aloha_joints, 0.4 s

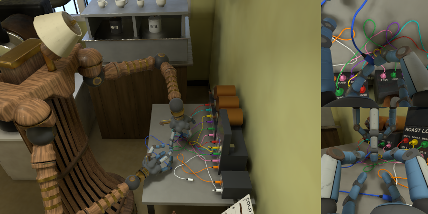R joints 66 44 -120 114 -49 5 -140, 570 112 102, 40 91 -2, 64 -30 -71, 65, tips 0 -43 179, 42 0 179, 0 42 179, -42 0 179. L joints 50 87 -98 116 74 -92 42, 633 254 135, 9 19 -98, -91 42 0, 5, tips 0 11 161, 117 0 177, 0 -14 162, -115 0 177. Torso joints 350. Base. Camera 915 -870 1328, -27 72 -64, 95 31 -5
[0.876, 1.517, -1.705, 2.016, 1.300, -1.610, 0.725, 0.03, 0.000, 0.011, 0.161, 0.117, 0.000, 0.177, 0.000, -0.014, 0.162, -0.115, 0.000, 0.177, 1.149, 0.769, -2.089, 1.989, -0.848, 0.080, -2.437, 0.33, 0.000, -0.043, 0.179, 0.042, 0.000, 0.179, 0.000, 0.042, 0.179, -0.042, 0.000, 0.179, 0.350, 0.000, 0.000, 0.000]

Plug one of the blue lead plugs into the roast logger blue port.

[0.877, 1.517, -1.704, 2.017, 1.300, -1.610, 0.725, 0.00, 0.000, -0.010, 0.140, 0.116, 0.000, 0.177, 0.000, 0.020, 0.127, -0.115, 0.000, 0.177, 1.043, 0.610, -1.939, 1.877, -0.882, 0.162, -2.479, 0.26, 0.000, -0.036, 0.179, 0.034, 0.000, 0.179, 0.000, 0.034, 0.179, -0.034, 0.000, 0.179, 0.350, 0.000, 0.000, -0.001]
